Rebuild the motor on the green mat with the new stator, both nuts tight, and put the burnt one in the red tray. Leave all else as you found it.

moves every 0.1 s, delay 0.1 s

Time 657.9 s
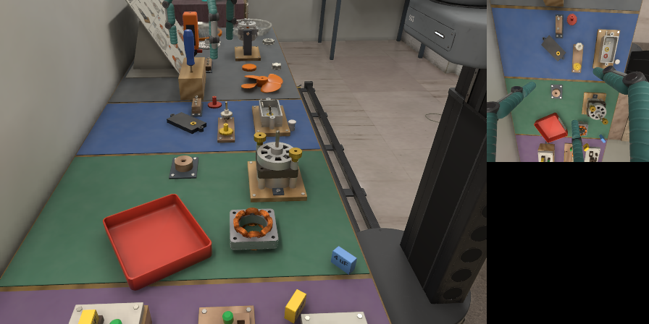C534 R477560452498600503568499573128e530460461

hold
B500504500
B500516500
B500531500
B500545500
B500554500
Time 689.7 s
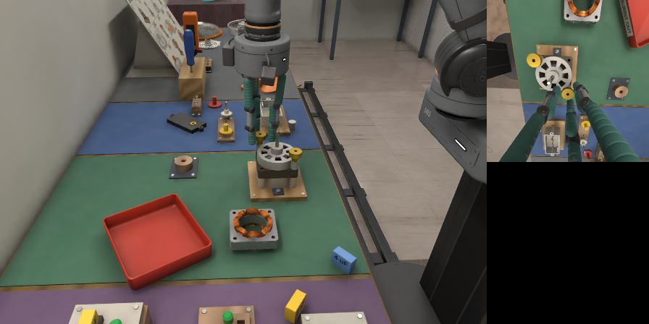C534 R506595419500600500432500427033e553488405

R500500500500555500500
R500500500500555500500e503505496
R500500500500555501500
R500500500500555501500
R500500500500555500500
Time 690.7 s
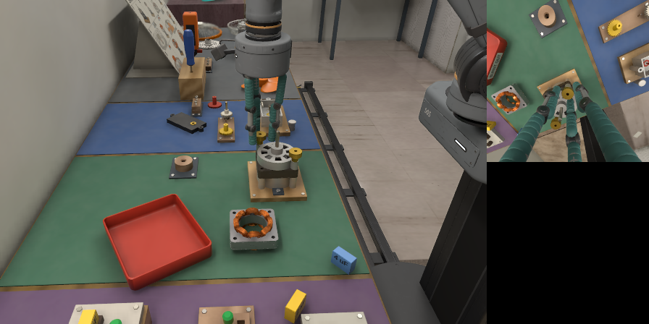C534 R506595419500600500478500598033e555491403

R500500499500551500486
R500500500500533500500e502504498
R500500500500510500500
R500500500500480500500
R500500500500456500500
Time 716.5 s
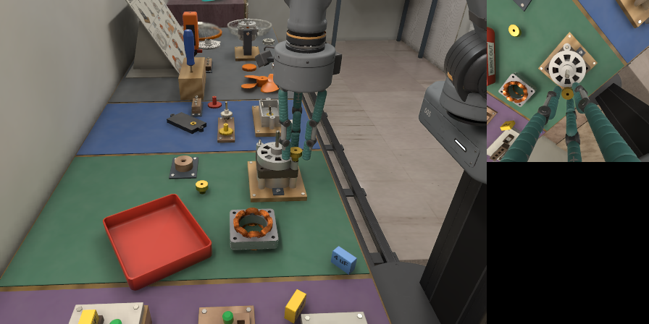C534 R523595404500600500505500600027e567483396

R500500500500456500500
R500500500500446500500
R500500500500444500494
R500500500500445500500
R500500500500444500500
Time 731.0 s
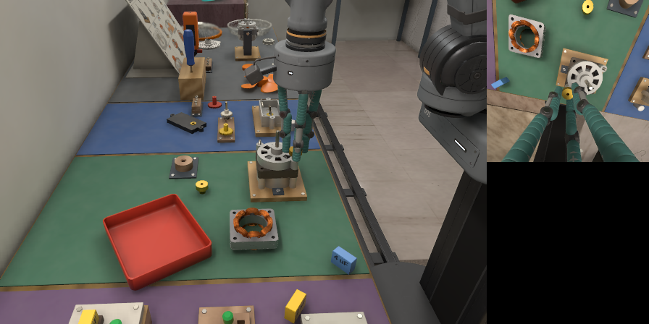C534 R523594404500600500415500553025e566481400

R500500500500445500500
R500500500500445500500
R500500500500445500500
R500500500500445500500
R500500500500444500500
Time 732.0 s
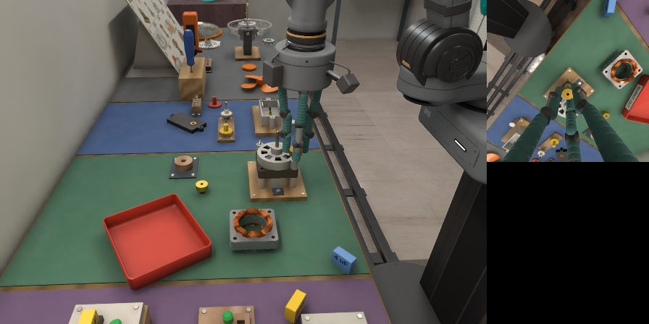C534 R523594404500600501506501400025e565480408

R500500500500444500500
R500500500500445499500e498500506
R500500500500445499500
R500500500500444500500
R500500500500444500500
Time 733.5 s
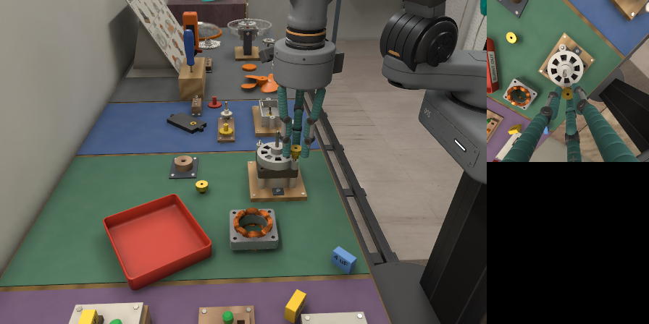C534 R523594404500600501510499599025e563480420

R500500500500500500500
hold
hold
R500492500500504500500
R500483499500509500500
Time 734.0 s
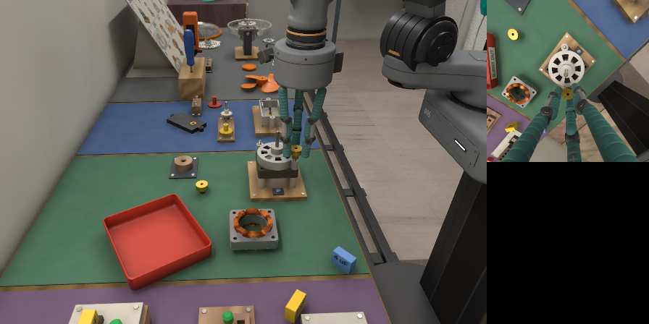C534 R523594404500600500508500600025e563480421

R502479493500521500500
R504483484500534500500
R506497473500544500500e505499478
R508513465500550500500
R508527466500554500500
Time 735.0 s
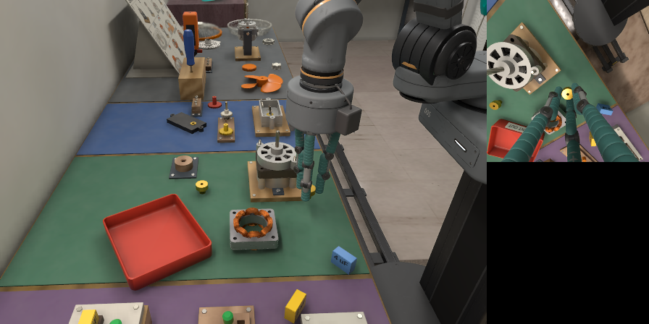C534 R527603385501600500599499512025e556483399

R500517501500511500500
R500511501
hold
R500501500
hold
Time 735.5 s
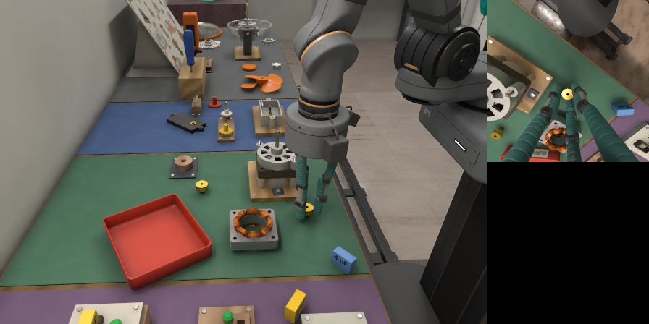C534 R527615385500600500598500483025e549487395

hold
R500501500500500500510
R500500500
hold
hold
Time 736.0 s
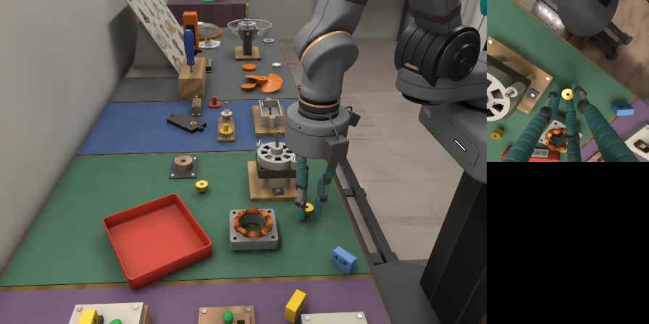C534 R527615385500600500598500482028e549487395

hold
hold
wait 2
R500490500500502500500
R500479500500505500500
R500466500500512500500
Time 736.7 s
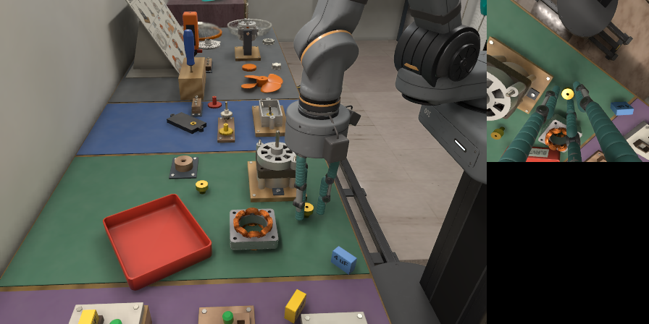C534 R527613385500600500598500482035e550486396

R499457501500520500500
R497451506500529500500
R494451514500537500500
R488459526500542500500
R482470537500545499500
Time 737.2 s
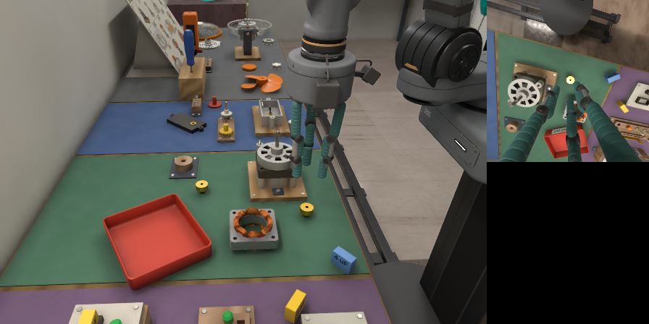C534 R526593386500600500586500448035e569479405

R478482544500544499500
R478494546500541499500
R483509537501534500500
R488522524501525500500
R494531511501515500500
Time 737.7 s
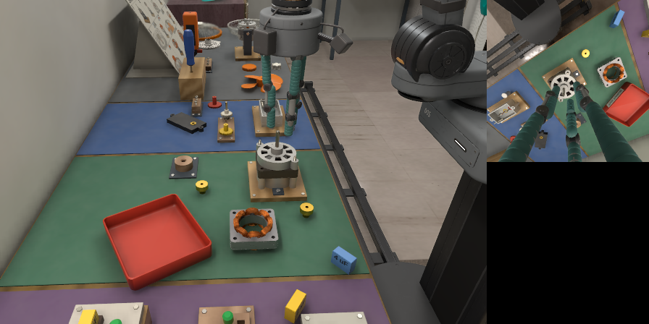C534 R516583409500600499519499402035e567479412

R498533504501508500500
R500526500500503501500
R500516499500501501482
R500507500
hold
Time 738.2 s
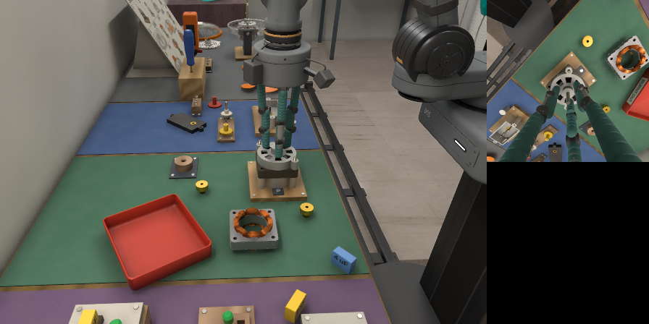C534 R514597411501600500504500400034e556482412

hold
hold
hold
hold
hold
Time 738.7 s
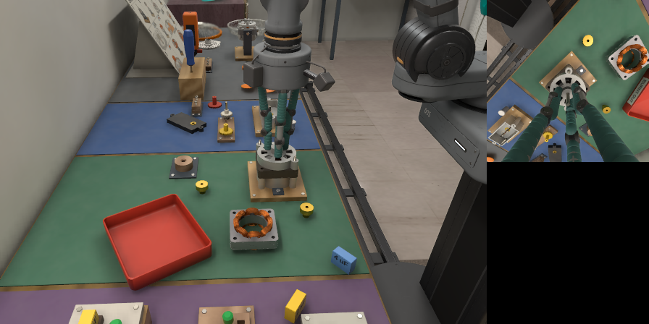C534 R514597411500600500504500400024e556482412

hold
R501500500500500500504
hold
R500499500
hold
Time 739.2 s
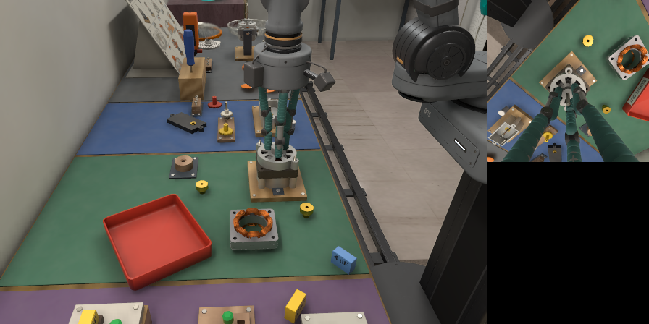C534 R515597411500600500504500400024e556482412

hold
hold
R500492500
R500484500
R500476500
R500471500
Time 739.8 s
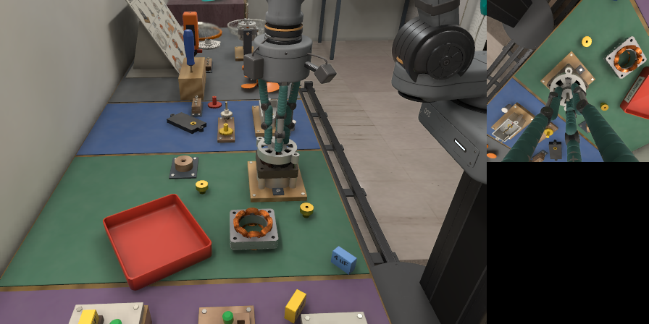C534 R514593411500600500504500400024e559481412

R499467500
R497467502
R488472506
R477479512
R464493518
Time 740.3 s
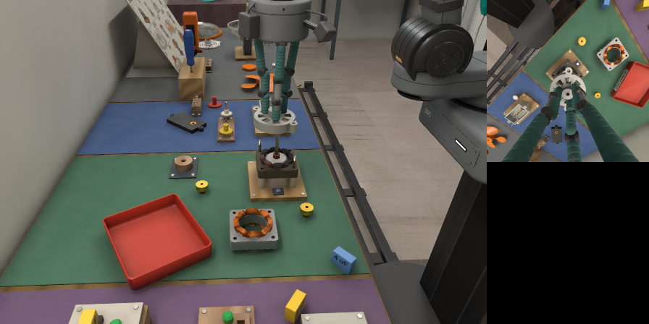C534 R511576413500600500504500400024e566479414

R456507522
R455519522
R460527521
R469537516
R478546511
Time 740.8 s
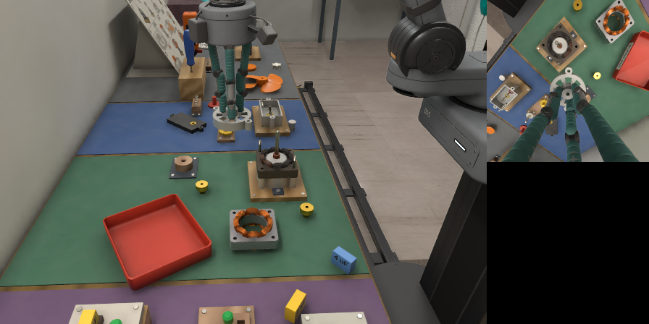C534 R490584424502600500504500400024e545486420

R488551506
R496550502
R500540500
R501529499
R500518499
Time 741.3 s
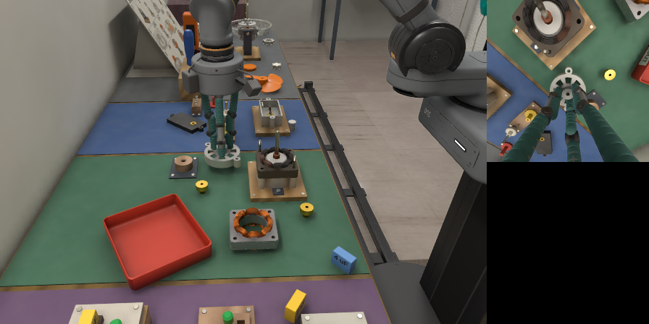C534 R485608426501600500504500400024e531496422

R500511499
R500505500
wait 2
R500501500
R500502500
hold
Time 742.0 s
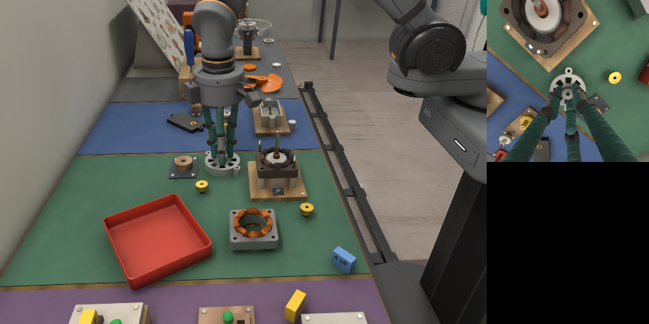C534 R485612426500600500504500400024e528498422

hold
R500501500500500500511
hold
R500500500
hold
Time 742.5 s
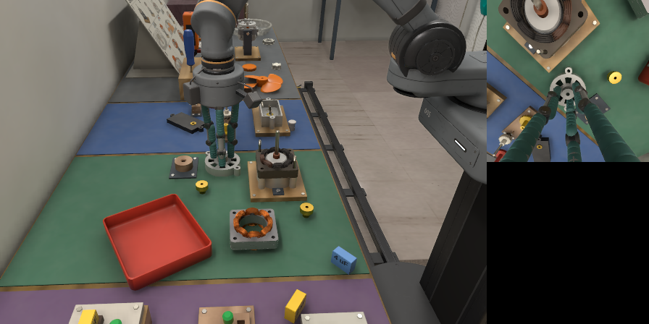C534 R485613426500600500504500400033e528498422

hold
hold
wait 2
R500490500
R500479500500500500540
R501466500500500500540
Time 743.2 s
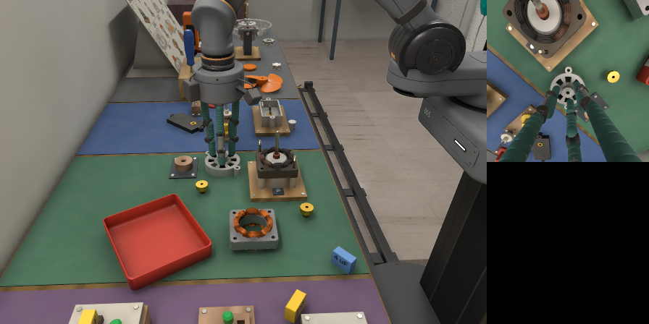C534 R485611426500600500504500400035e529498422

R502456499500500500540
R507450497500500500540
R514451494500500500540
R526459489500500499540
R537469484500500499540
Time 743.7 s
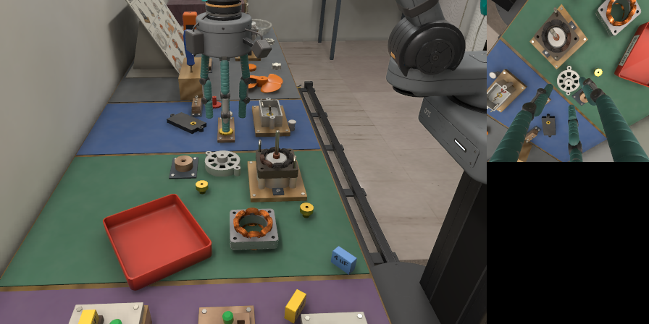C534 R490585424499600500504500400069e542488421

R544483480500500499535
R547496479e540487484
R541514482
R531530486
R517544493
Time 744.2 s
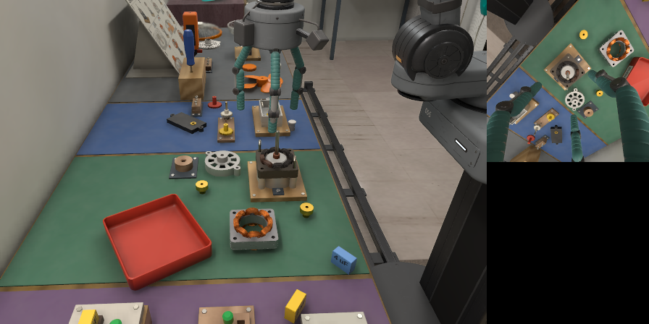C534 R511583415499600500504500400108e563480414

R506550498
R501545500
R501536500500500500472
R501525500
R500515500
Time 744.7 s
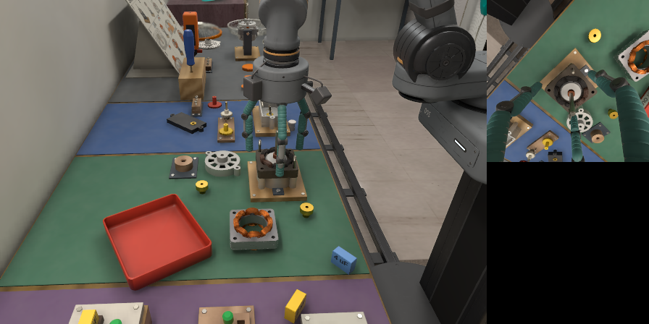C534 R515606413501600500504500400107e550484413

R499506500
R500502500
hold
hold
hold
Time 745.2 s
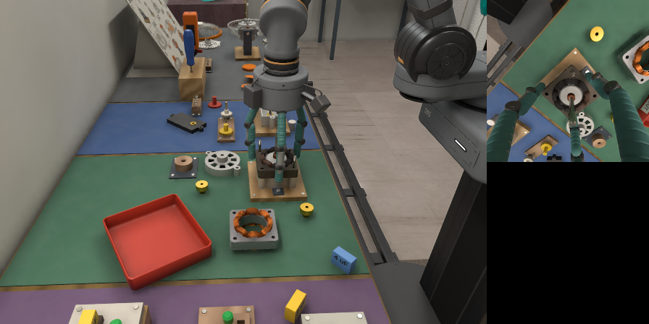C534 R514608413500600500504500400096e547485413

R500494500
R500486500
R500475500
R501468500
R500463500
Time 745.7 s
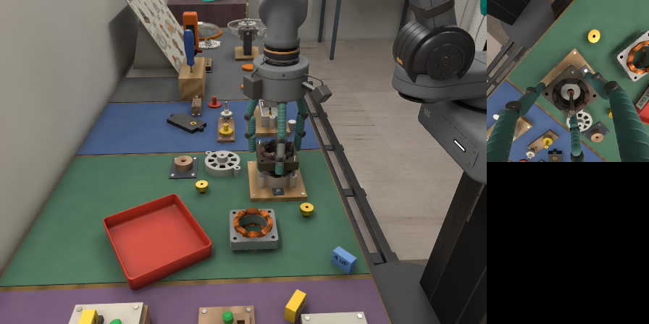C534 R514602413500600500504500400095e552484412

R500464500
R500465500
R499466499500501500500
R494464496500503500500
R489466490500506500500
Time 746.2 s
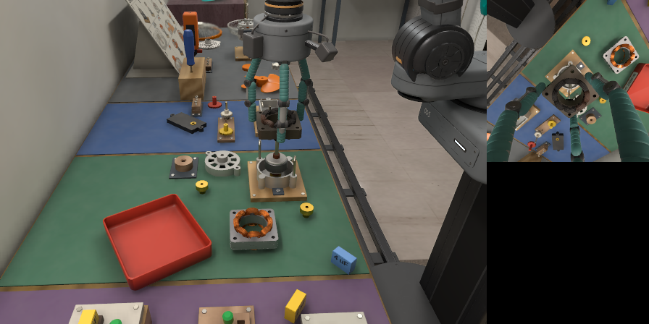C534 R514584413501600501503501400095e564480413

R479475481499509501500
R471487474499512501500
R467500471500515500500
R465508469500518501500
R466513470500521501500
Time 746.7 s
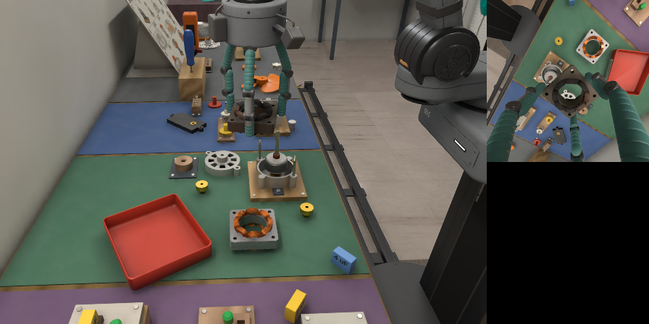C534 R502576403501600500484501401095e557482408

R467514471499523502500
R467516471499524502500
R466516471499525502500
R466516471499524501500
R466516471499522502500
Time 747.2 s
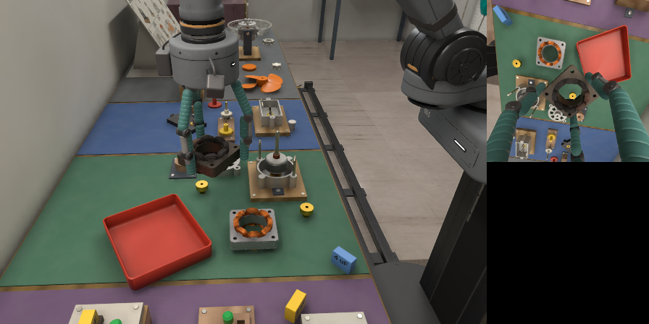C534 R482587385501600501440501420095e538493397

R467517471500520502500
R468517471500517502500
R471520474499513502500
R476523480499510502500
R484520489499507501500
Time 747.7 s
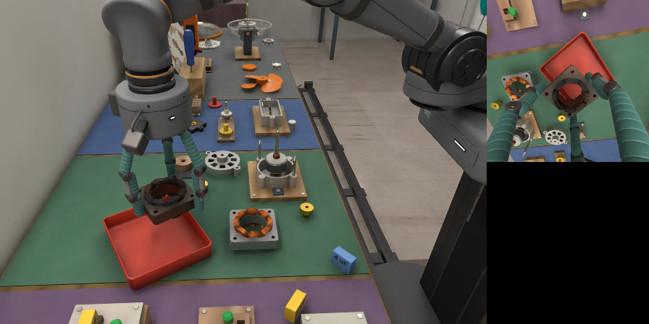C534 R466599371501600501418501443095e522513387

R492513495499504501500
R497504500
hold
hold
hold
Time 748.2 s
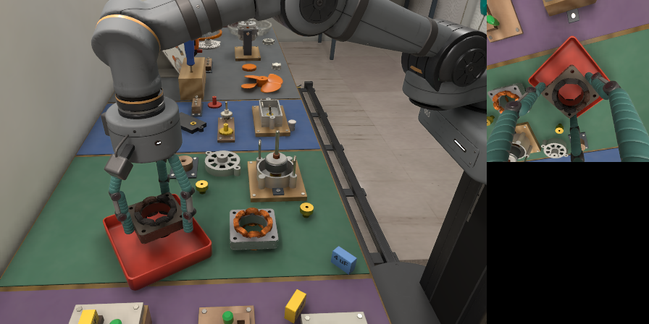C534 R463605369501600500414501448095e518522385

R500497500500500501500
hold
R501496500
R501497500
R501504500
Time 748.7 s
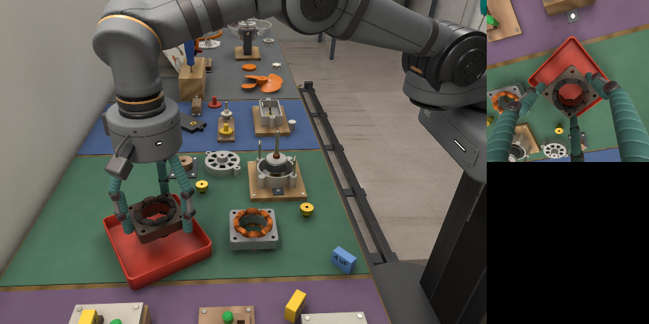C534 R462605368500600500414500448095e518522385

R502512500
R502515501
R501513501
R501508501
R501505500
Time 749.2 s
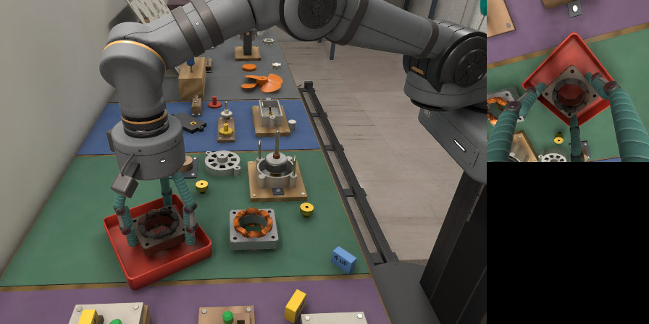C534 R463613369500600500415500448095e518524385

hold
hold
hold
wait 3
R501496501
hold
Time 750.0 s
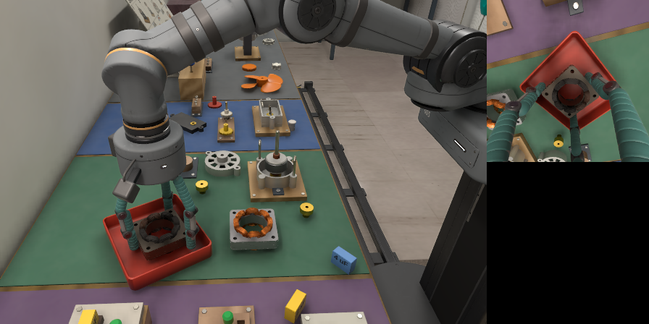C534 R463615368500600500415500448095e518524384

hold
hold
hold
R501498500
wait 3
R500500500500500500510
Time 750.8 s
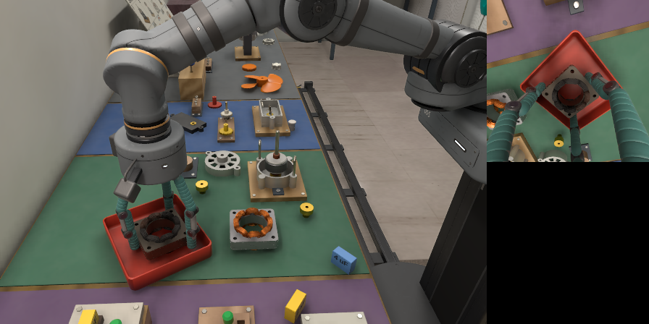C534 R463615369500600500414500448095e518524384

R500500500500500500509
hold
hold
hold
hold
hold
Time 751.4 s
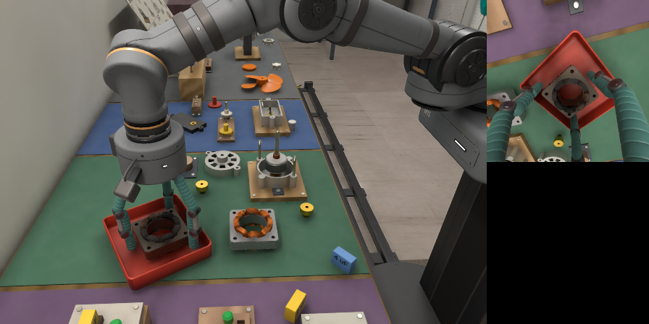C534 R463615369500600500415500448104e518524384

hold
R500501500
hold
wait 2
R500492500
R500483500
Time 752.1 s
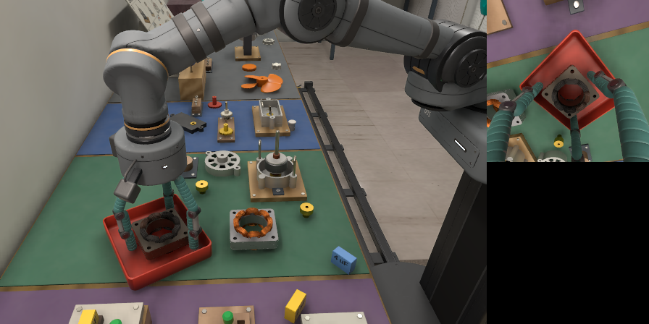C534 R463615369500600500415500448104e518525384

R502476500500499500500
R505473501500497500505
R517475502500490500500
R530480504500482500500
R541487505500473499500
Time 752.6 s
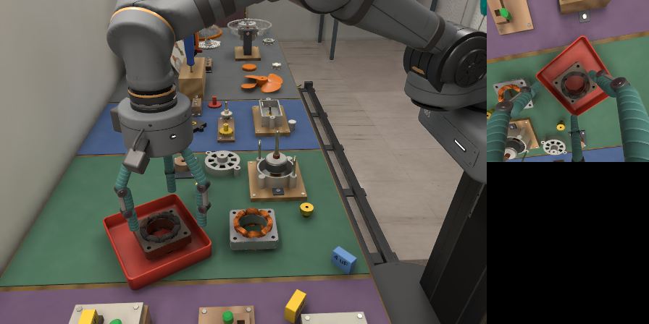C534 R468602369499600500421499439109e522515385

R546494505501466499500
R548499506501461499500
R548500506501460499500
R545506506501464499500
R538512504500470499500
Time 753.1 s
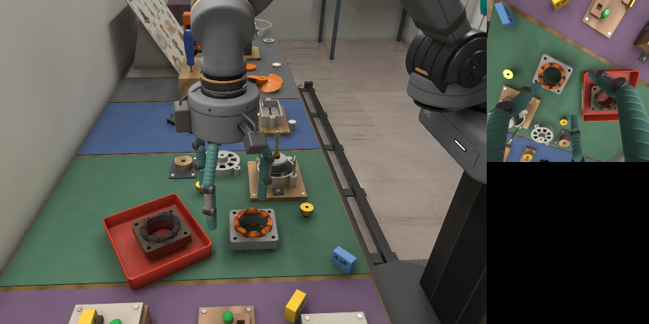C534 R493600372498600500475500403109e539495388

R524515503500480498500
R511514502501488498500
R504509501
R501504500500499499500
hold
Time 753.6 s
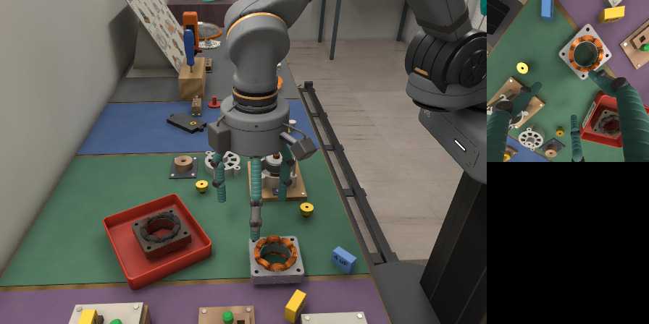C534 R502606373500600500503500400109e543492388

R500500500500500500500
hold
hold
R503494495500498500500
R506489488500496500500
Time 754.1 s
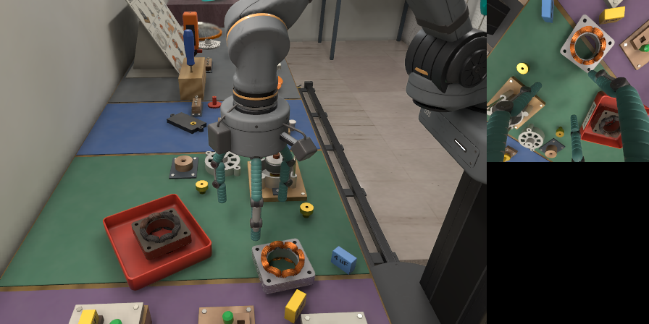C534 R502606373500600500503500400109e542492388

R513488475500494500500
R518491464500492500500
R520498461500490500500
R518504465500490500500
R512510478500493500500
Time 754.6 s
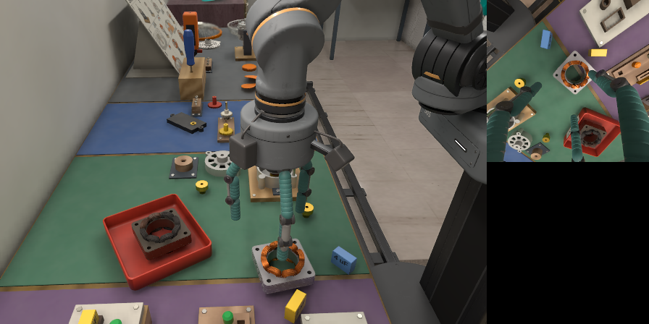C534 R510602357500600500518500402109e549490381

R505513490500496500500
R501509497
R500503499499499499500
hold
R500500501500500500500
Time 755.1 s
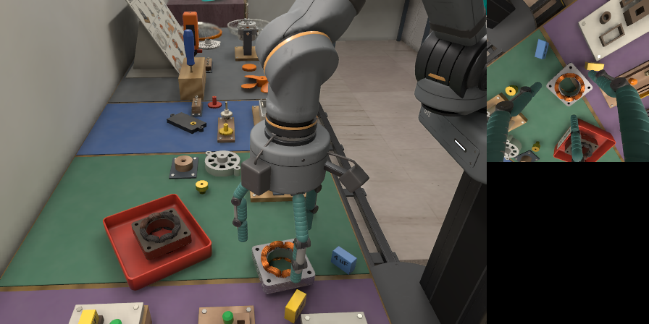C534 R512606352500600500524500403109e549492376

hold
hold
R500506500
R500513500
R500518501
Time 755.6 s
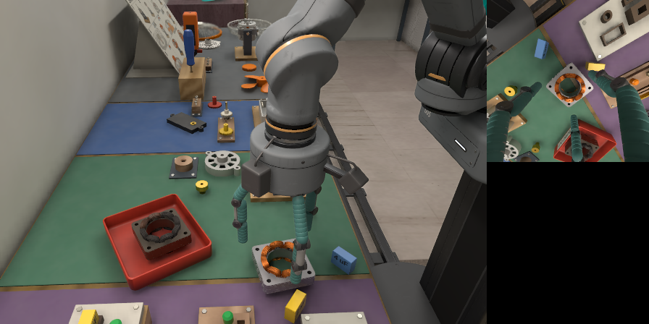C534 R512607352500600500524500403109e548493375

R500519501500500500471
R500516501
R500513501
R501513503
hold
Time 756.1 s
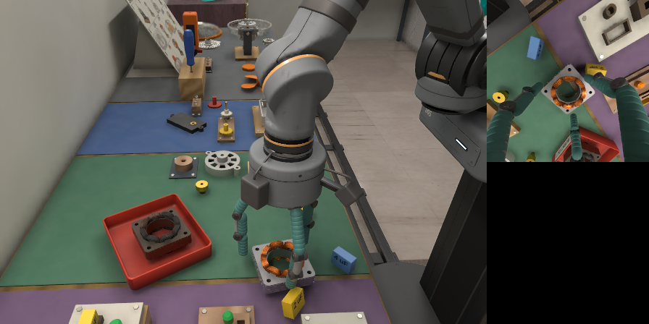C534 R512613352500600497523497403101e545495375

hold
hold
hold
R501504502501500500510
R500499502501500500508
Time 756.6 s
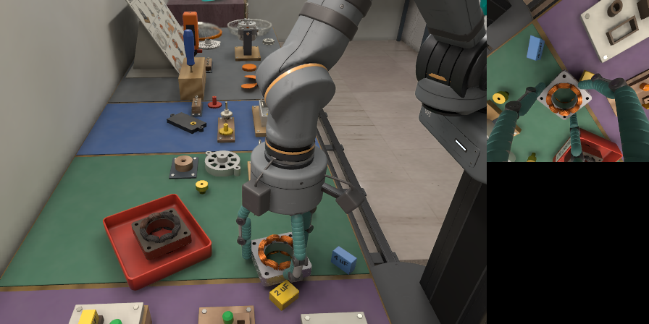C534 R512615352500600500524500403095e545496373

R500494502
R500488500500500500500
R500488500
R500492500500501500500
R500496499500504500500
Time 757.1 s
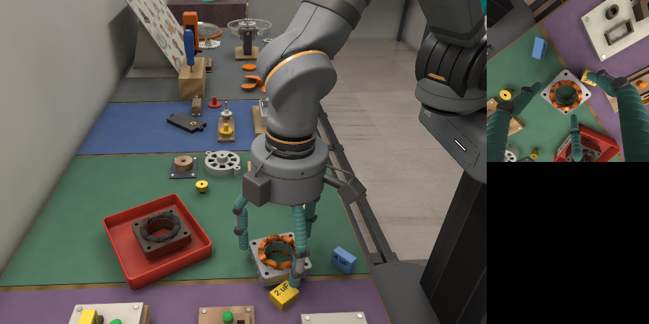C534 R512611353500600500523500403108e547494374

R500497499500514500500
R500497500500526500500
R500497501500540500500
R501497502500549500500
R502498502500553500500
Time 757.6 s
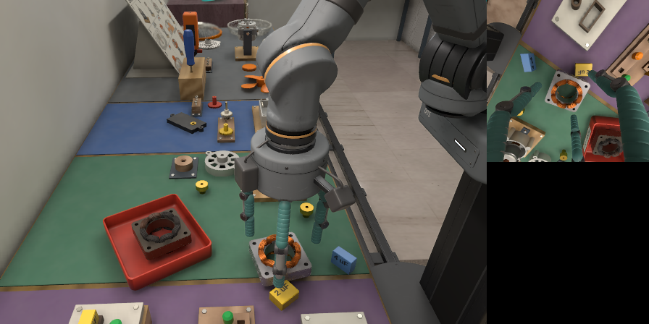C534 R512609353500600500476500403109e548493374

R502499503500554500500
R502499503500552500500
R502499503500546500500
R502499502500533500500
R501499502500520500500
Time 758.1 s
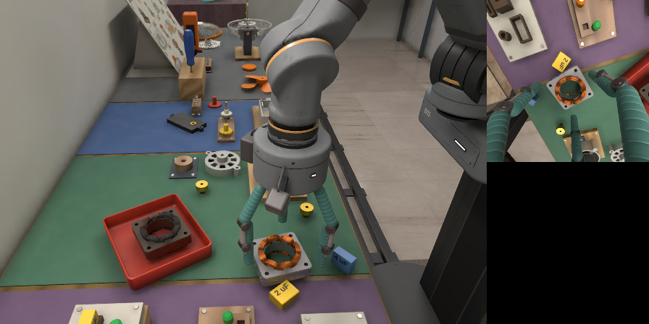C534 R513608354500600500411500455109e550493374

R501500501500509500500
hold
R500500500
hold
hold
R500509500
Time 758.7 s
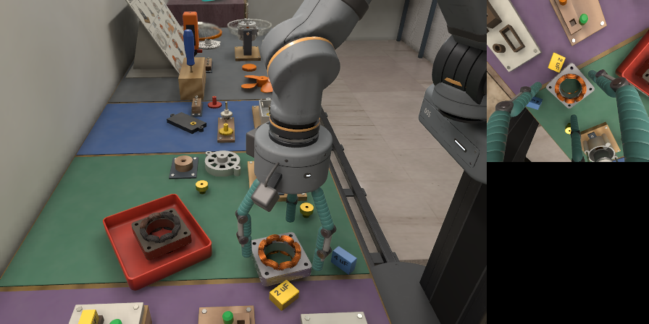C534 R514608355500600500404500473109e551493374

R500517500500500500471
R500519500
R500515500
R501508501
hold
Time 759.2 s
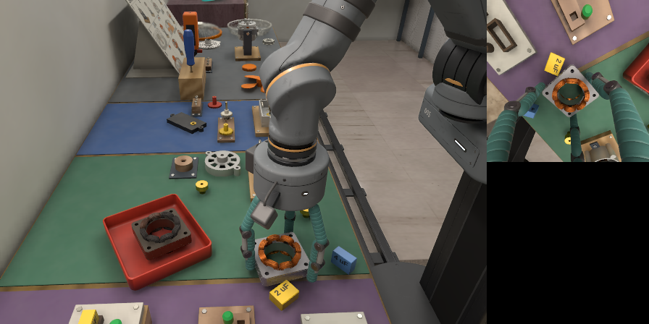C534 R514615355500600500404500473096e547496372

hold
hold
hold
R500494500
R500485500
